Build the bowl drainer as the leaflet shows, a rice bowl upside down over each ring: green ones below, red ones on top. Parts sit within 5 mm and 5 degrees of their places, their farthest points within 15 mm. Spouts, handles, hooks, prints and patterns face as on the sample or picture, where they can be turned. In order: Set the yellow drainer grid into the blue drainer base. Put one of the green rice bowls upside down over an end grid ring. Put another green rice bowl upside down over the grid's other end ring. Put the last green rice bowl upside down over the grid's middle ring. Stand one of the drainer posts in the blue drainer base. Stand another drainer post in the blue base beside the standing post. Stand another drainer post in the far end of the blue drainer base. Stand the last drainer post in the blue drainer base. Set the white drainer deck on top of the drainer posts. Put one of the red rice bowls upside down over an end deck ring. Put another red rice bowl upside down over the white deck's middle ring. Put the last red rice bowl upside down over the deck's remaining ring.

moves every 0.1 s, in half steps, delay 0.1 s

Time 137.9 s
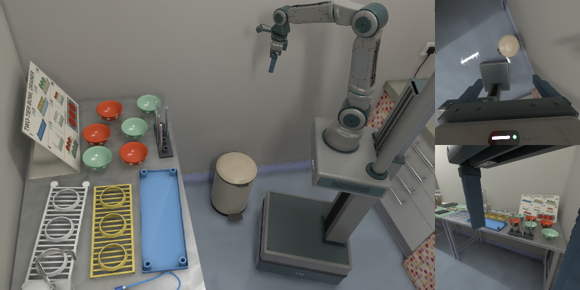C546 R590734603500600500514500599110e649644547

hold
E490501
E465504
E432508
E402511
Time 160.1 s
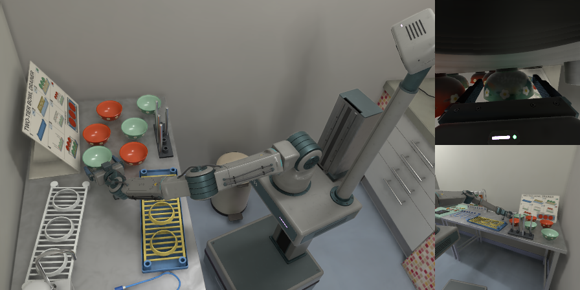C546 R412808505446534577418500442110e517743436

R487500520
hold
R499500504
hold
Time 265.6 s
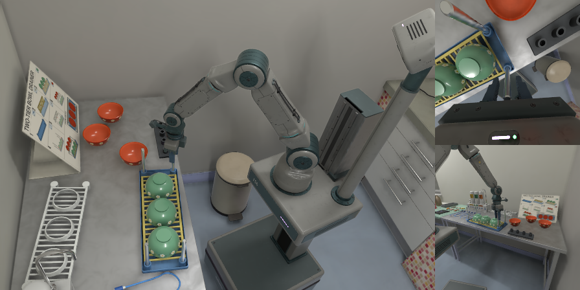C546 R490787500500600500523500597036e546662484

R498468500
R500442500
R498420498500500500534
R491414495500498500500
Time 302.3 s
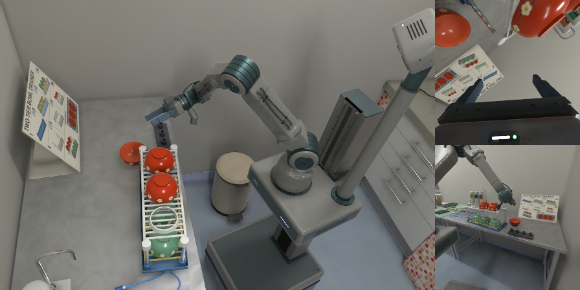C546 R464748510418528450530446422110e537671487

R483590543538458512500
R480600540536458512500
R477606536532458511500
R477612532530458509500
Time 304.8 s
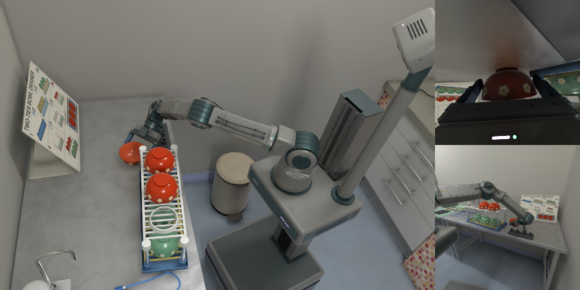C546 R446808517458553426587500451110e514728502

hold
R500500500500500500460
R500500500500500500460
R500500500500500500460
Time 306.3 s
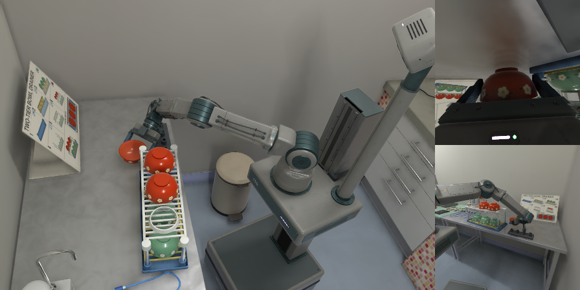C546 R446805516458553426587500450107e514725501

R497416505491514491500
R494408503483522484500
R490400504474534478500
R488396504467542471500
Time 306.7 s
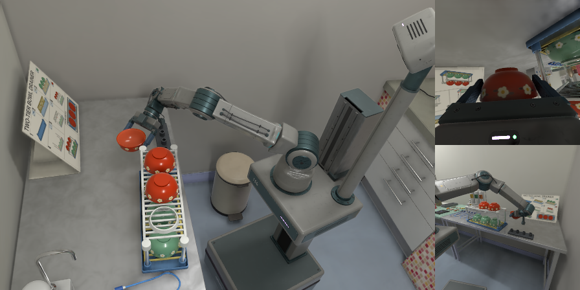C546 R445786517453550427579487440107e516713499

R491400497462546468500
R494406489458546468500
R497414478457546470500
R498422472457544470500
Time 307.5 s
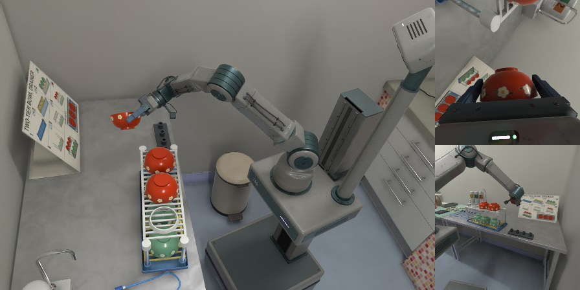C546 R444750507427534441512421440107e529680488

R515454431449540474500
R516460424448540476500e559440448
R517466416446538478500
R520470410444538479500
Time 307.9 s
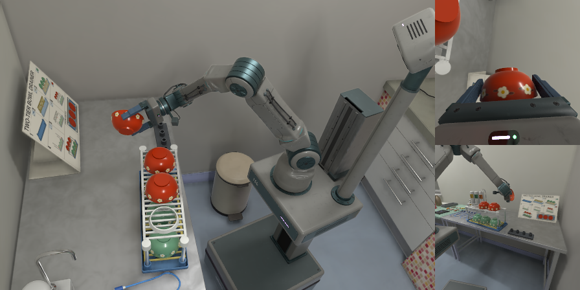C546 R447741495417529451485406471107e541665477

R524474409444536481500
R526478407443536483500
R526484407443534485500
R528490408443534487500
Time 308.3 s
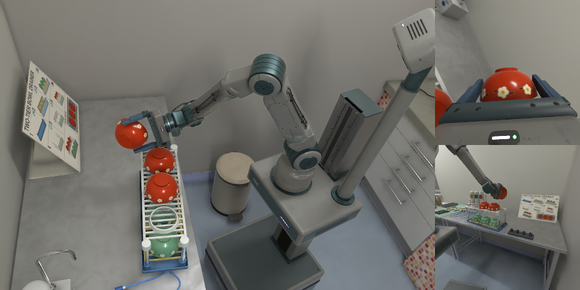C546 R452735472409522466468408525107e555655469

R532494410444532489500
R534498409442532491500
R536504411442532493500
R538510411442532495500
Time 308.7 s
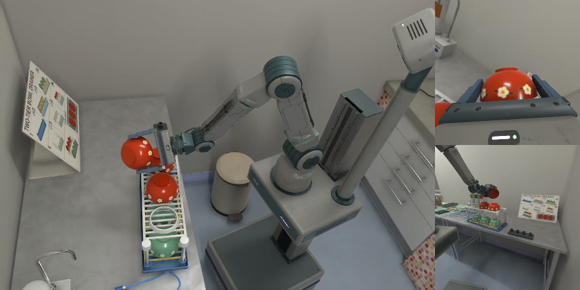C546 R459735452404518480473432568107e564651462

R543516412442532495500
R545524414443530497500
R549534415445528499500
R550540419449528500500
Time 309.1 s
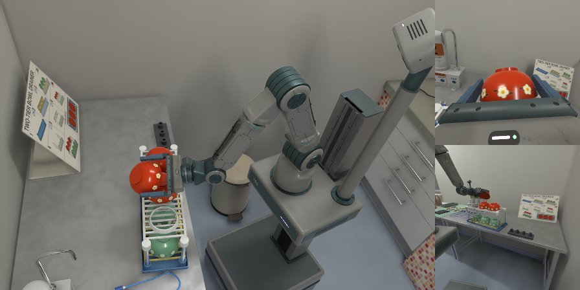C546 R469739433401516495490468594107e567652451

R542536435458524501500
R533528450468518501500
R522518470480510501500
R512508484490504502500
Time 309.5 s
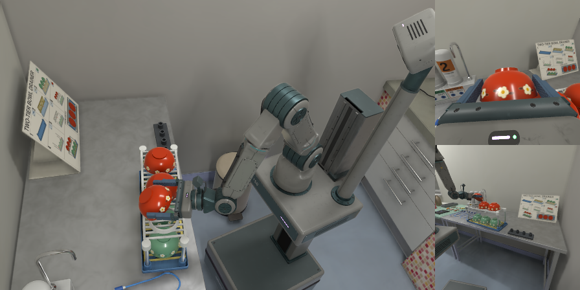C546 R478746419401516506506497600107e565657440

R503502495496502501500
hold
R500500500
R500500500500500500500
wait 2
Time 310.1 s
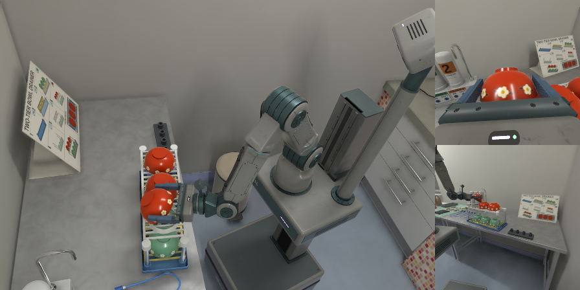C546 R478747418402516507507500600107e565658438

R502514498500500500508
R504528497
R503534495
R504530497
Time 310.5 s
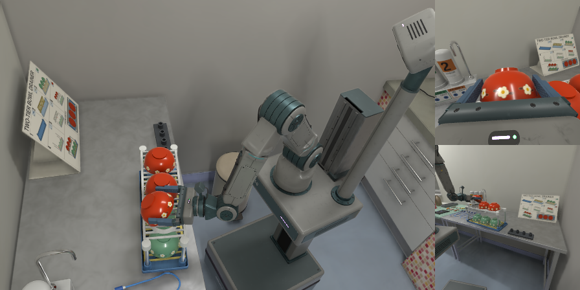C546 R479750418402516507507500600108e563660436

R508526499
R514522500
R518520499
R520524499
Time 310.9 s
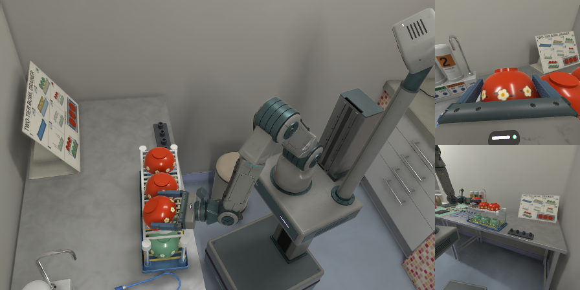C546 R481756417401516507507500600108e560664432

R520526499
R518526499
R512522500
R508516501
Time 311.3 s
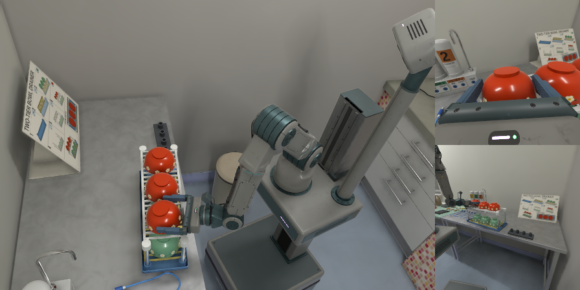C546 R485761417401516507507500600108e559667429

hold
hold
hold
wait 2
R500500500500500500510
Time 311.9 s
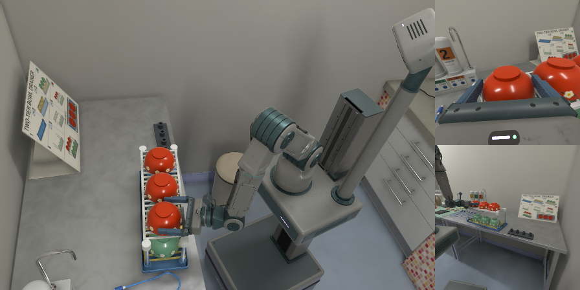C546 R486763417402516507507500600108e558668427

hold
hold
hold
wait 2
R500486500
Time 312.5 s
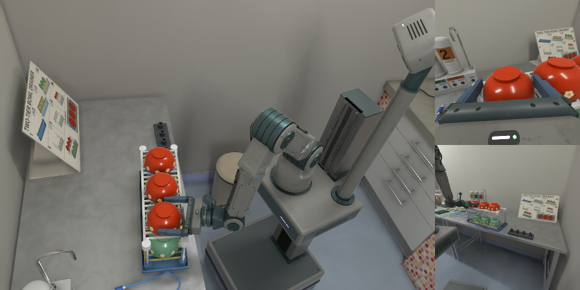C546 R486763417402516507507500600110e558668427

R500470500
R501450504498500500500
R499436508498502500500
R496436525495506497500
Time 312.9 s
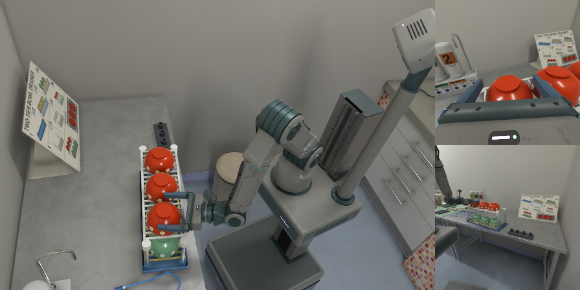C546 R486755417402516507507500600110e562664431

R495444543493512493500
R492452576486520490500
R488460603480528489500
R489468619478532487500
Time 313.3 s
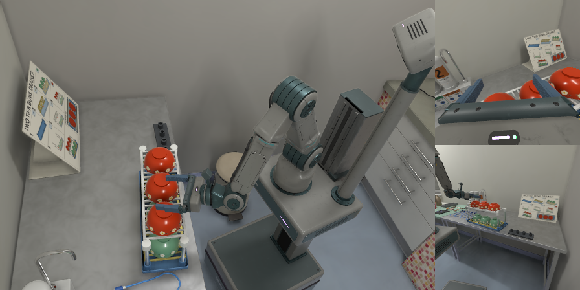C546 R485745427403521515516506599110e570653443

R493472623478532487500
R497474622478534489500
R501476623478534489500
R503480623480534489500
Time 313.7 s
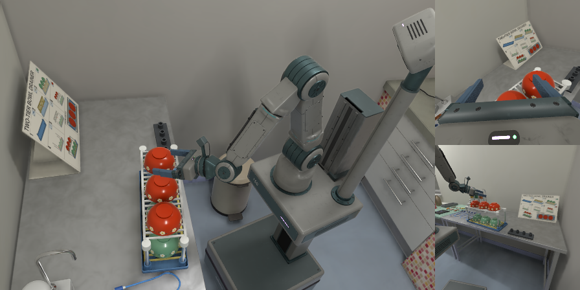C546 R483738453411533532540519590110e579646457

R510484626480536491500
R516488627482534491500
R522492626484534490500
R528496627486534490500
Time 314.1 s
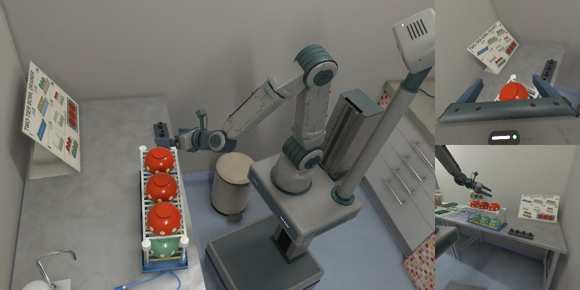C546 R486735483426547549565528571110e586643467

R535500628486532488500
R541502627488528488500
R543504627492524487500
R542504625496520486500
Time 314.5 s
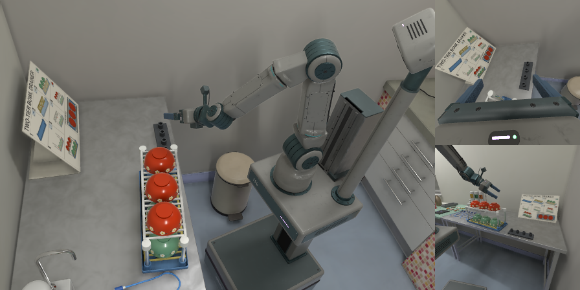C546 R494735511443557559581528552110e591642473

R540502623498516486500
R542498623499510484500
R544496623503502481500
R543494619507496481500
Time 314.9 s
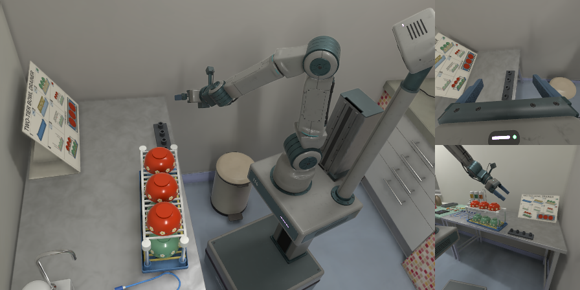C546 R502735538455564563588519543110e592642477

R540494611511492480500
R531494590511490482500
R523496565508490485500
R515496540505494491500
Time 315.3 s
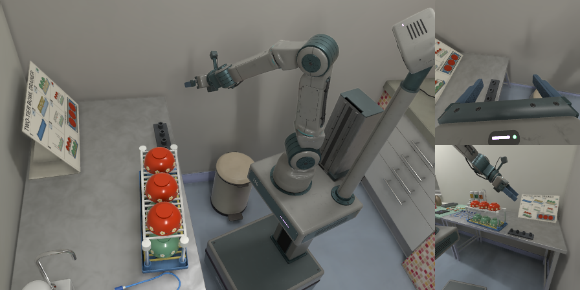C546 R510734560460565565587504550110e590642480

R509498521503498495500
hold
hold
hold
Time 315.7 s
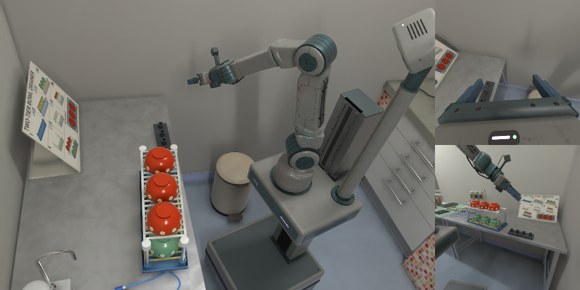C546 R512733564461565565586500551110e589642481

hold
hold
hold
hold
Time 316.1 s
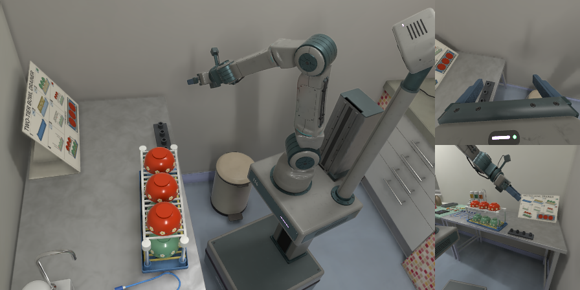C546 R512733564461565565586500551110e589642481

hold
hold
hold
hold
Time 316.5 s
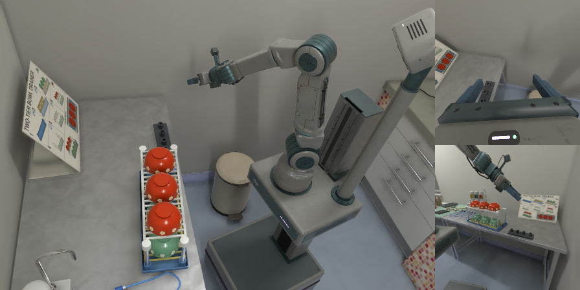C546 R512733564461565565586500551110e589642481

done
